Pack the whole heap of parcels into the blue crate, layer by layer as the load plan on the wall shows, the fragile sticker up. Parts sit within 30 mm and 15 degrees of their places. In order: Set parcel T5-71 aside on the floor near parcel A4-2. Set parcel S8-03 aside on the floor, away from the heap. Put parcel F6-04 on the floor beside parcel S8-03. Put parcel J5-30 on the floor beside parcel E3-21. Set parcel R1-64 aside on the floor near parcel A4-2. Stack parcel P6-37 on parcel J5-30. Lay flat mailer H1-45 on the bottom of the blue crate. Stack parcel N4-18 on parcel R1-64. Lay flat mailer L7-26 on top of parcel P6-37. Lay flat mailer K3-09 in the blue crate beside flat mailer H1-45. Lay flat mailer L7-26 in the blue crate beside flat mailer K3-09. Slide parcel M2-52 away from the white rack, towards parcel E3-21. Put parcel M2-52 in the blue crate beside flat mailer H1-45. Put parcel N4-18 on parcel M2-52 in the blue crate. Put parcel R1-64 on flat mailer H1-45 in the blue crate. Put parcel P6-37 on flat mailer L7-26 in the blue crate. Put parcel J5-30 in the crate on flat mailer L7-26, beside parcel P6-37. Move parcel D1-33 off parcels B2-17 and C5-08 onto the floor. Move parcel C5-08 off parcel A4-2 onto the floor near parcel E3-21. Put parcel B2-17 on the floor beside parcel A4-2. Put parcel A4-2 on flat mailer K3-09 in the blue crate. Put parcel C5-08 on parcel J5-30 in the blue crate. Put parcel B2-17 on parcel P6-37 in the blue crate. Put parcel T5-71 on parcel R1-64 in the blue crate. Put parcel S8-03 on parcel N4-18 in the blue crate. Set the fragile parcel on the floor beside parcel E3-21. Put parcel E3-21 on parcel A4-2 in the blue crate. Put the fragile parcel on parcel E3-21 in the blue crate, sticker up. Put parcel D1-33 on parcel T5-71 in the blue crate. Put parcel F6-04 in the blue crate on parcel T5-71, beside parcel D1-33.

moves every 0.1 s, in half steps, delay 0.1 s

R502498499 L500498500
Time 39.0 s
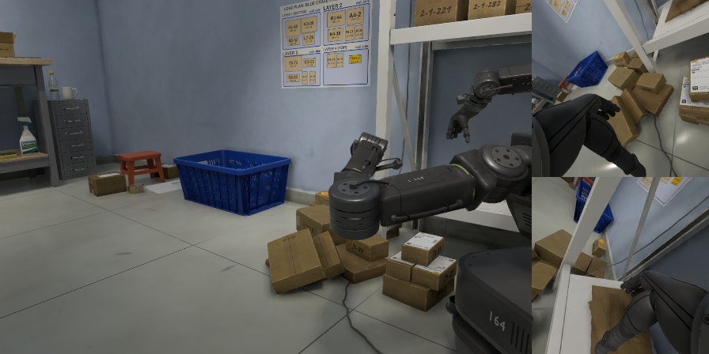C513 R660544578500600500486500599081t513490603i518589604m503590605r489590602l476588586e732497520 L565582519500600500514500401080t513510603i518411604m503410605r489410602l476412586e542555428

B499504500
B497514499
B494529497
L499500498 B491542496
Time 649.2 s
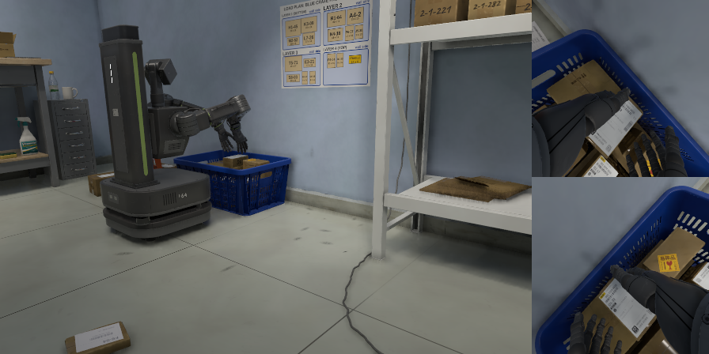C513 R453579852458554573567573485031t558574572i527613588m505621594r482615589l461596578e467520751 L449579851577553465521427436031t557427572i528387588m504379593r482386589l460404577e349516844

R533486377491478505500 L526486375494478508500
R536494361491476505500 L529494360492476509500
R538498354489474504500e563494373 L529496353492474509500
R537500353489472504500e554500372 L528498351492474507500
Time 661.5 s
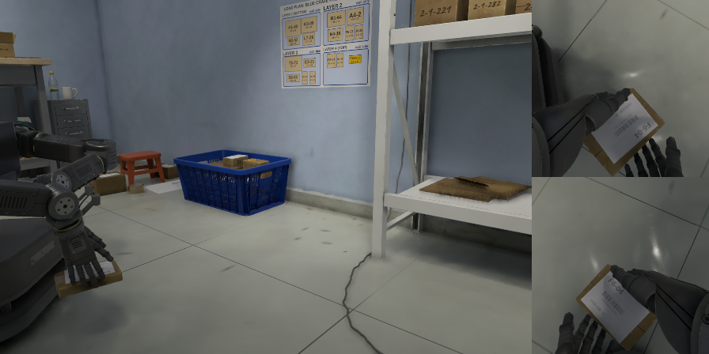C513 R385598483470561573547576456024t558574573i527606594m505613599r483607594l462590582e337532408 L383599487553561441520424438024t558426573i526393593m505386599r483392594l462410582e365546569

R498412507503472503500 L499412492497476497500e494402477
R499436509503462503500m499495503r501493504 L499436490497466499500r500507504e489416468
R499454509503456503500 L499454490497458499500m500505503e485428456
R501464510503452503500r501493505 L498464488497452497500e482436453
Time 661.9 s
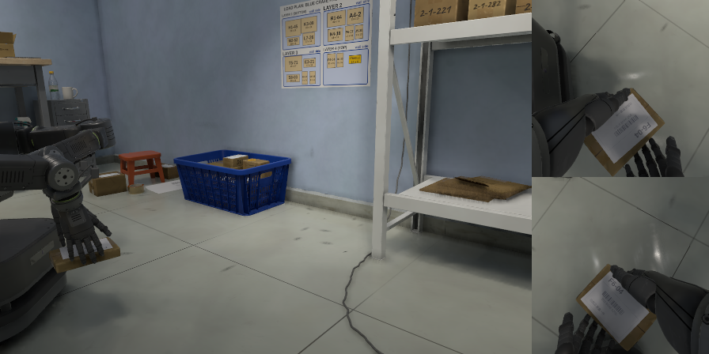C513 R385584483462561569551576461024t558574573i527606594m505614600r483607595l462590582e337527408 L382584487559561447525424440024t558426573i526393594m505386599r483393595l462410583e365529567

R501468510503450503500 L501468489497452497500i500506504m500506503r501507504e480442452
R499472511503452503500e527486525 L501472489497454497500e478444453
R497478509503460503500e522484522 L503476491497462497500r501507504e481458462
R497482509503470503500i499495504e516482518 L504482492497470497500i499506503e484468472
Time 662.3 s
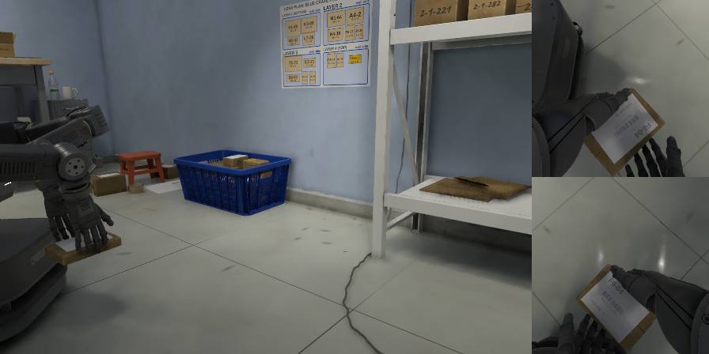C513 R386579483446561558559577474024t558574573i526606594m504614599r483607595l462590582e341525411 L382579486569561463539424448023t558426573i527394594m505387599r483393595l462410583e362520560

Re510488511 Li499507503e492486482
R494494506503490503500m500494503 L505492496m500505504
Ri500494503r502492504
Ri500494503r502491504
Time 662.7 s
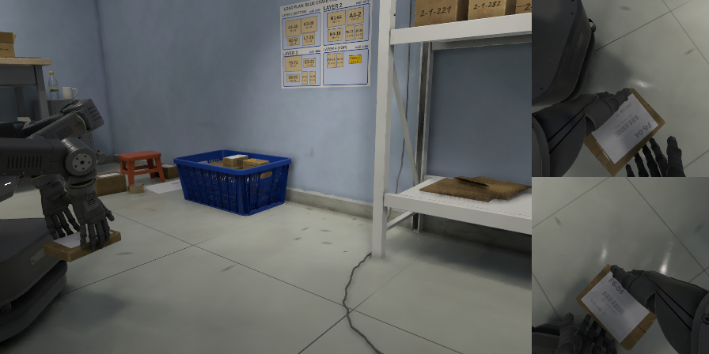C513 R386577483439561551562577482024t558574573i526606594m504614599r483608595l462590582e343523414 L382577486573562471546424454023t558426573i527394594m505387599r483393595l462410583e360516556

Li499506504
Rm500495503 Lr500507504
hold
B501502501
